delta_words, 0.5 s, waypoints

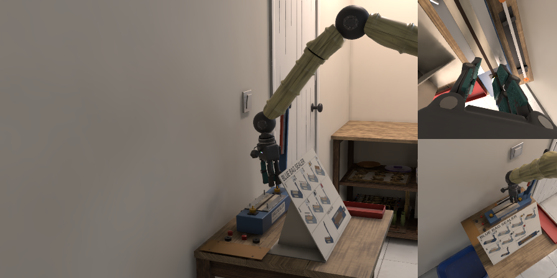R 227 553 1936, 11 99 4, -36 1 93, 36. Base. Camera 691, -1 19 98, 100 3 0

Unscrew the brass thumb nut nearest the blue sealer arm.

R right 25 down 21 away 51 tipaway 1 cw 18 tipright 1 B500500500
